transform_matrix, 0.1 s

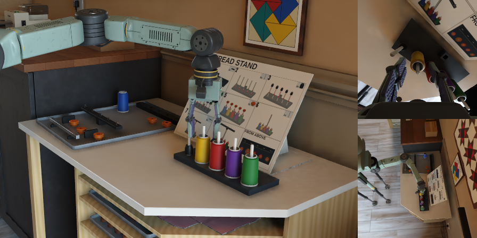R 708 -322 108, 0 0 -100, 56 -83 0, 54. Base. Camera -231 -1182 538, 67 68 -30, 72 -69 2
matrix: 0.826 0.563 0.003 0.708 0.563 -0.826 0.001 -0.322 0.003 0.001 -1.000 0.108; gripper: 0.054
base: 0.000 0.000 0.000

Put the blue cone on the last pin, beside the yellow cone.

matrix: 0.821 0.570 0.003 0.710 0.570 -0.821 0.001 -0.311 0.003 0.001 -1.000 0.155
